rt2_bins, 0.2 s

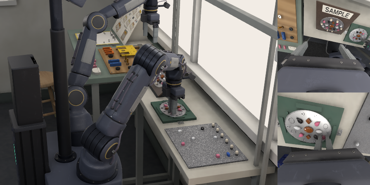R 454 8 30, 0 0 -100, 11 -99 0, 12. L 491 351 259, 0 0 -100, 0 -100 0, 110. Base. Camera -297 -1476 857, 34 85 -41, 93 -37 1

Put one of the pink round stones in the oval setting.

0 128 128 126 128 128 128 254 128 128 128 128 128 128 0 128 128 128
